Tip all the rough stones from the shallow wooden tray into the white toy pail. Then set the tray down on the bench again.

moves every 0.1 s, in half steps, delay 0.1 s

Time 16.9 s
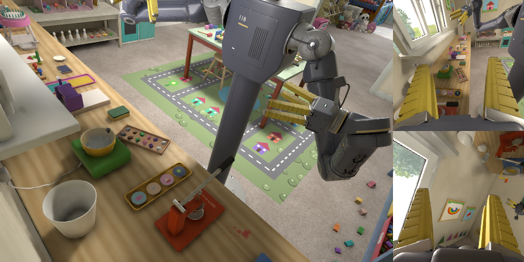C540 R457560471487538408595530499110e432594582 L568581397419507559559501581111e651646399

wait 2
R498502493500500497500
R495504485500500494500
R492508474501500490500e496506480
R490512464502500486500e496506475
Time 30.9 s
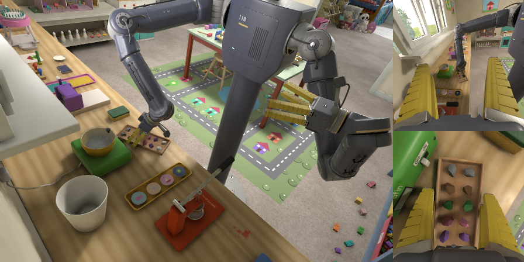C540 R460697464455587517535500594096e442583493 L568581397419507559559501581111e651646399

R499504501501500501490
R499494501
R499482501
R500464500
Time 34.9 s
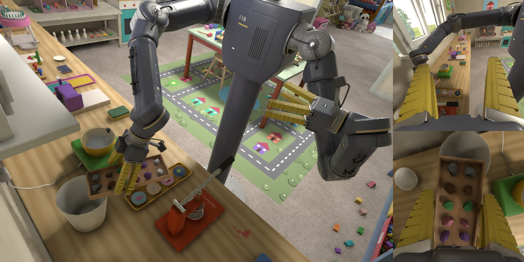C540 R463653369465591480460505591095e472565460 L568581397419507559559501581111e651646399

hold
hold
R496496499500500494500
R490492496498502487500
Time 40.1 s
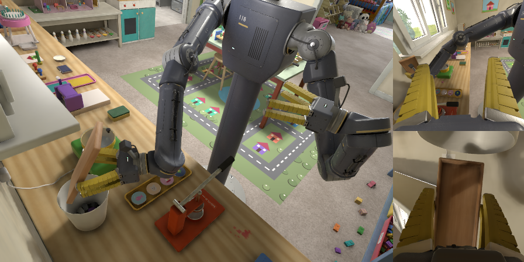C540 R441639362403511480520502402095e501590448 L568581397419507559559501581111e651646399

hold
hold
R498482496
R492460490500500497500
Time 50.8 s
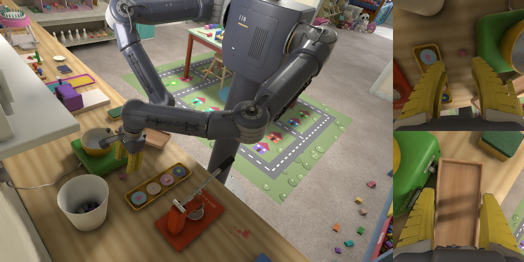C540 R460688464454587517535500594095e443571490 L461677403487599498431493572043e553602392

L482558511
L486562506
L487558505
L490550502
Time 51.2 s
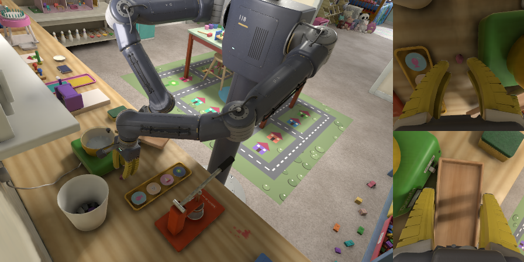C540 R460688464454587517535500594095e443571490 L458690405488599498430493571038e548609400

L493540499
L496530502
L497520500
hold
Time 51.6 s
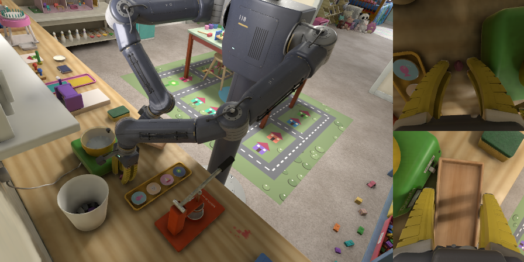C540 R460688464454587517535500594095e443571490 L457697405488599498430493571038e547613405

hold
L500500500500500500471
hold
hold
hold
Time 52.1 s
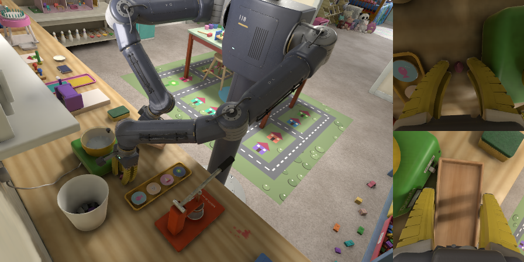C540 R460688464454587517535500594095e443571490 L457697405488599498430493571037e547613405

hold
hold
hold
hold
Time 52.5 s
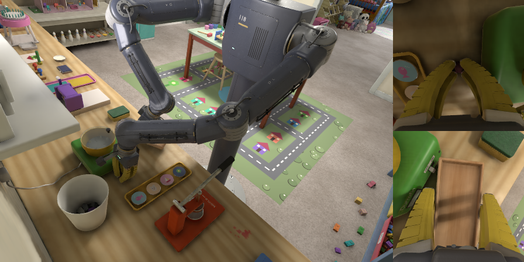C540 R460688464454587517535500594095e443571490 L457697405488599498430493571010e547613405

L500498500
L500488500499500501500
L500476500497500503500
L501460499492502506500
L504448496488504508500
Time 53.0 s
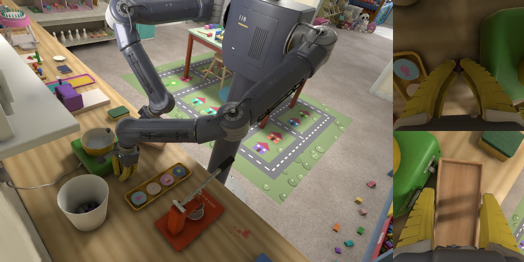C540 R460688464454587517535500594095e443571490 L457693405486599496430493571010e549611401

L505444494489504509500
L507448495490502508500
L506460497493502505500
L504472498497500503500
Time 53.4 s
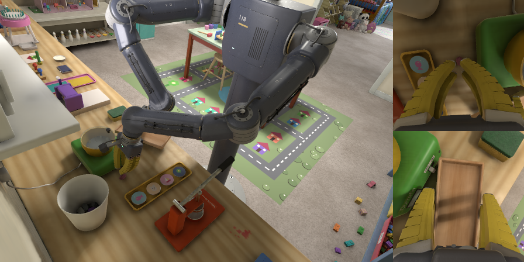C540 R460688464454587517535500594095e443571490 L458682404479597488432495574010e553605394

L504486498
L501496499500500500500
hold
hold
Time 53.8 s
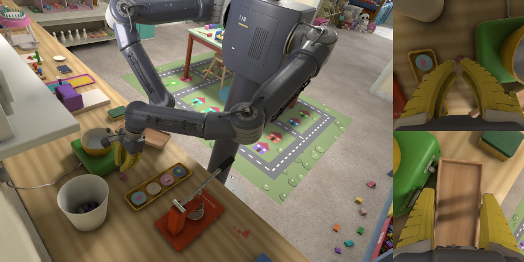C540 R460688464454587517535500594095e443571490 L459679404479597487432495573010e553604393

L491508498501500499525
L484520494503500497500
L480532493504498493500
L483540492504498490500
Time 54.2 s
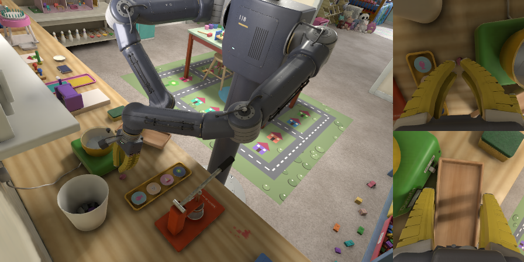C540 R460688464454587517535500594095e443571490 L456682403481597489432495573017e550606397

L487544496504498493500
L493548499
L497544500
L497536500
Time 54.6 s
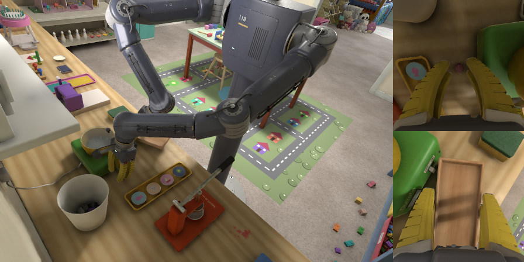C540 R460688464454587517535500594095e443571490 L454692402485598491431496572036e545610405

L499526501
L500518500
L501510499
hold
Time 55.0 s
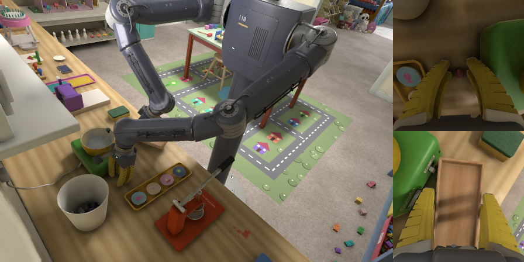C540 R460688464454587517535500594095e443571490 L454697402485598491431496572036e545612407

L500502500
hold
L500502500500500500479
hold
hold
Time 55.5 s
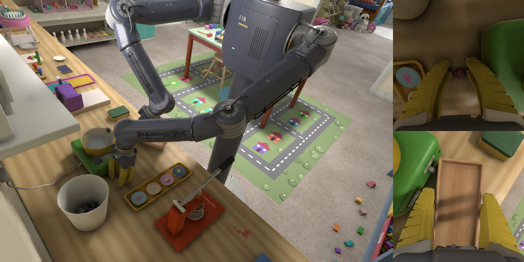C540 R460688464454587517535500594095e443571490 L454697402485598490431497572034e545612407

hold
hold
hold
hold
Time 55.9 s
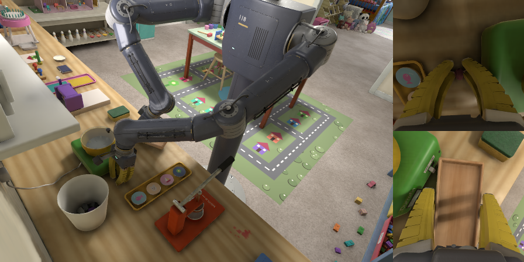C540 R460688464454587517535500594095e443571490 L454697402485598490431496572018e545612407

L500500500500500500497
hold
hold
hold
hold
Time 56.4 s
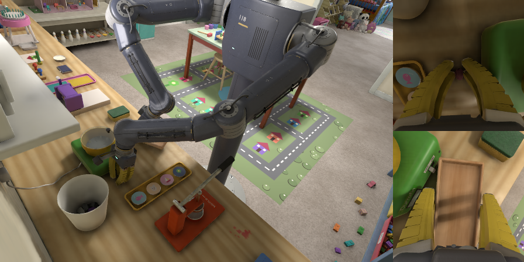C540 R460688464454587517535500594095e443571490 L454697402485598491431496572017e545612407

hold
hold
L500500500500500500493
hold
hold
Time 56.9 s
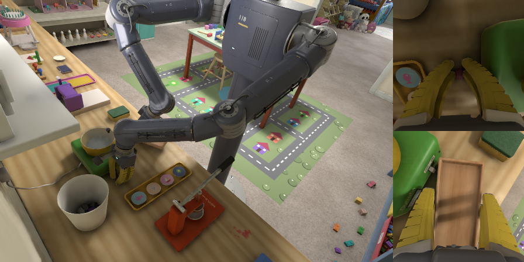C540 R460688464454587517535500594095e443571490 L454697402485598491431496572016e545612407

hold
hold
L500500500
L500492500
L500476500497502503500
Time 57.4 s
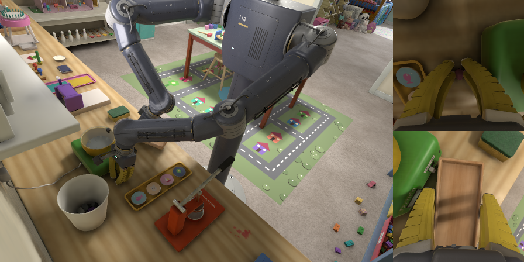C540 R460688464454587517535500594095e443571490 L454697402485598491431496572015e545612406

L501458499495502506500
L506442497491504510500
L506444497491504510500e528480458
L506456497495502506500
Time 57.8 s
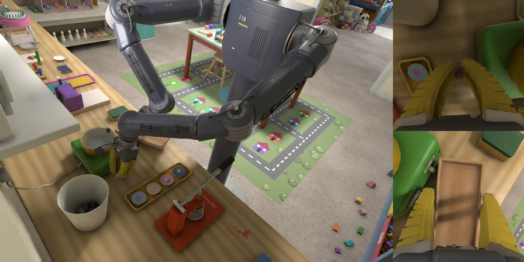C540 R460688464454587517535500594095e443571490 L455686402478596485433497574015e550607398

L504472498499502501500
L503488500
L500498500500500500500
hold
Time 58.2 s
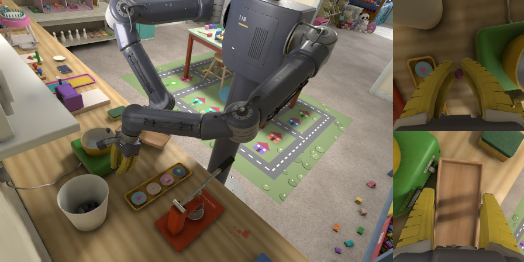C540 R460688464454587517535500594095e443571490 L455682402477596484434497575015e551606396

L500500500
L501492499
L503480497
L504460493
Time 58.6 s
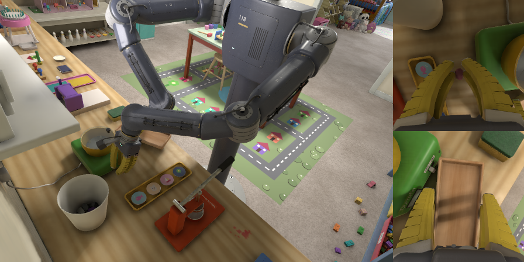C540 R460688464454587517535500594095e443571490 L455680401477596484434497575015e551605395

L505442488499502501500
L506428478496502504500
L506420470493502507500
L502418459491504510500
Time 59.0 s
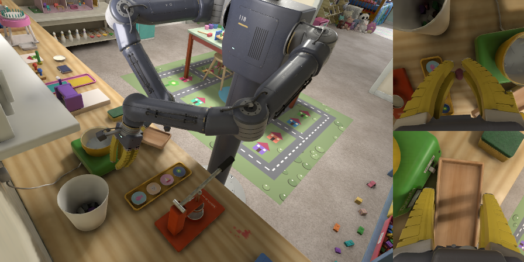C540 R460688464454587517535500594095e443571490 L456666397473595481435497576015e555596388

L497424449488506513500
L490434437484506515500
L479448427481506518500
L471470422483506519500
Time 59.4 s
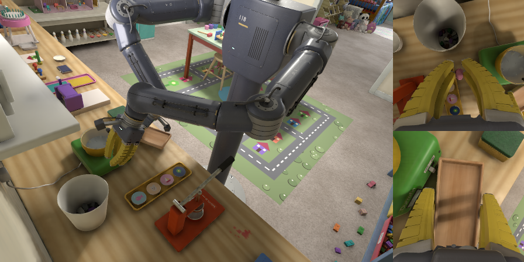C540 R460688464454587517535500594095e443571490 L454651384462589473439498579015e560588382

L463494418484506518500
L457520423487506515500
L453542433492504509500
L453558444
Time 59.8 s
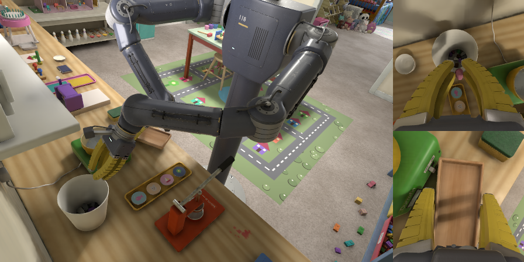C540 R460688464454587517535500594095e443571490 L445654368453582467442499581015e558593384

L455568454497500503500
L461572465
L468570476
L477558484
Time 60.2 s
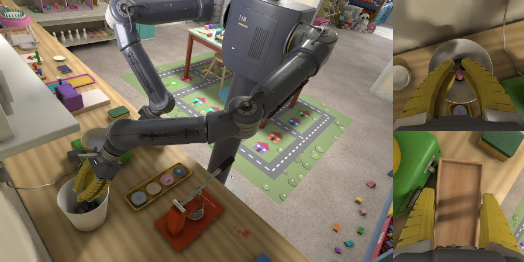C540 R460688464454587517535500594095e443571490 L437668359452581467442499582015e547601397

L484542491
L493528496
hold
hold
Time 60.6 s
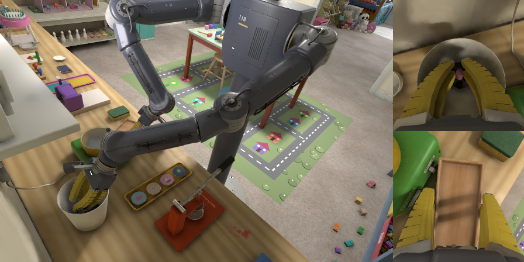C540 R460688464454587517535500594095e443571490 L435675358452581466442500581015e542604404

L500500500
hold
hold
L500500500500500500519
hold
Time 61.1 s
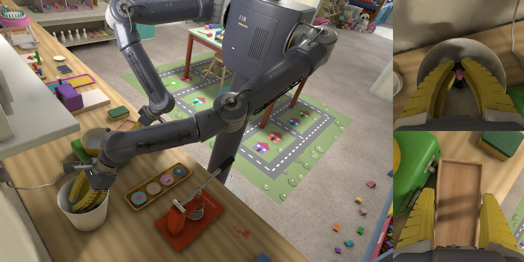C540 R460688464454587517535500594095e443571490 L435675358452581466442500581015e542604404

hold
hold
hold
hold
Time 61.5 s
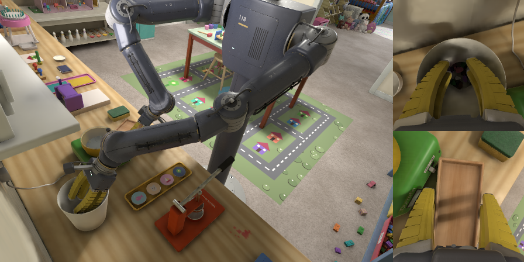C540 R460688464454587517535500594095e443571490 L435675358452581466442500581036e542604404

hold
hold
R500504500 L503488503
R500510500 L509472505
R501516501 L519454509
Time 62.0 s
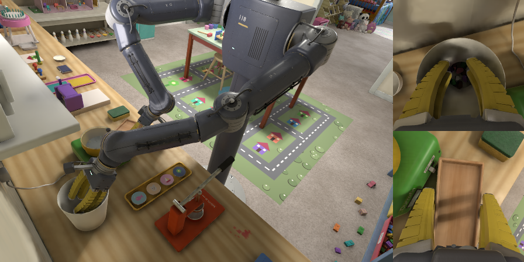C540 R460688464454587517535500594095e443572489 L435673358452581466442500581036e545603401

R501518501 L526444513
R500518500 L536436517
R500518500 L543434518500500500540
R500518500 L549436517501500499540
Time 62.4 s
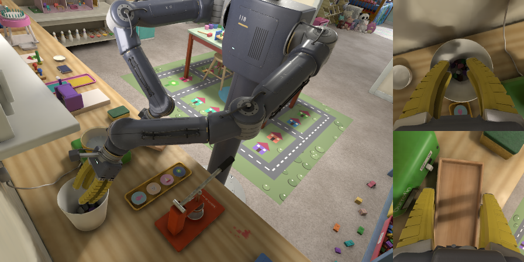C540 R460692464454587517535500594095e443575489 L442660361452581465442500581036e556596387

R500516500 L550438516501500499540
R500514500 L550444513501500499540
R500512500 L547454513501500499540
R500508500 L536466511501500499540
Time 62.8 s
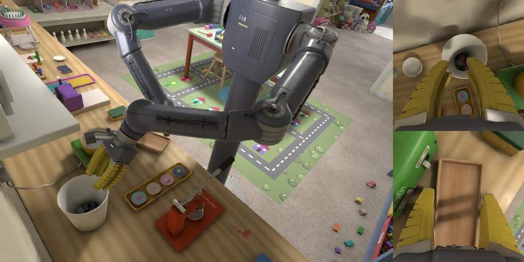C540 R460696465454587517535500594095e444578489 L452648365452581465442500581048e567589377

R500506500 L523478507501500499540
L511488502501502499540
L506496500500500500531
hold
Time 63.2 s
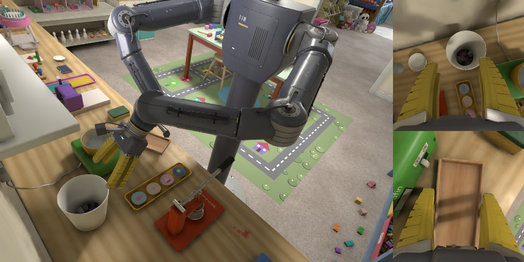C540 R460697465454587517535500594095e444579489 L457644366452581466442500582097e570587375

hold
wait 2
R500500500
R500500500500500500511
hold
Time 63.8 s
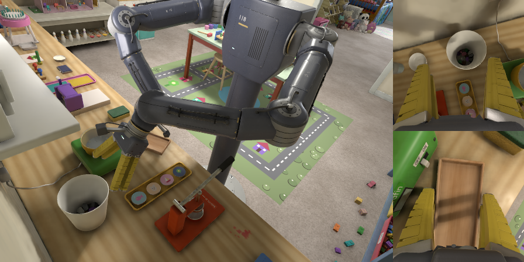C540 R460697465454587517535500594095e444579489 L457644366452581465442500581110e570587375

hold
hold
R503498500
R507488498
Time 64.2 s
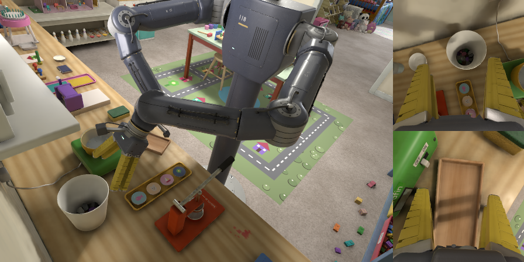C540 R460697465454587517535500594110e444579489 L457644366452581465442500581110e570587375

R513474495
R518456492
R525442490
R529432489
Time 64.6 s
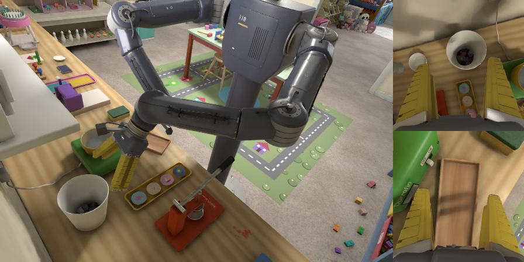C540 R464688463454587517535500594110e445572487 L457644366452581465442500581110e570587375

R531428490
R528430490
R524436492
R517452494
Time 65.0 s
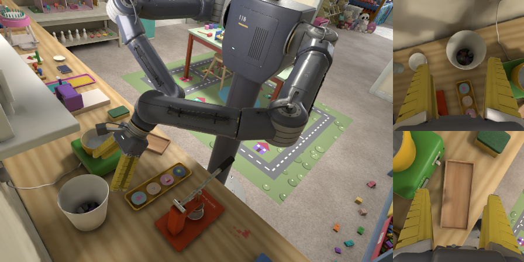C540 R470671461454587516534500594110e446560485 L457644366452581465442500581110e570587375

R511468497
R504486498
R501496499
hold
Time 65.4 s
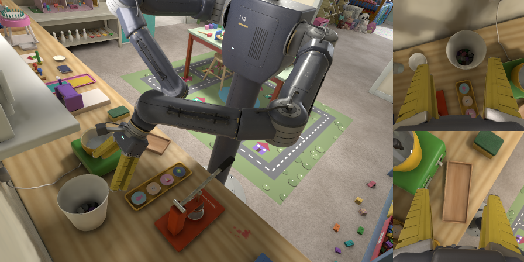C540 R471669460454587517535500594110e447557484 L457644366452581465442500581110e570587375

hold
hold
hold
hold
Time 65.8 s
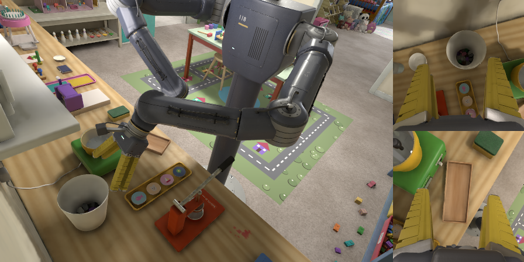C540 R471669460454587517535500594110e447557484 L457644366452581465442500581110e570587375

hold
hold
hold
hold
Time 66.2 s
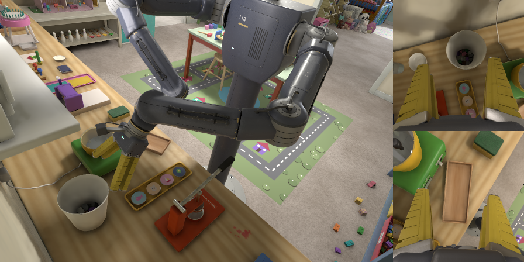C540 R471669460454587517535500594110e447557484 L457644366452581465442500581110e570587375

done
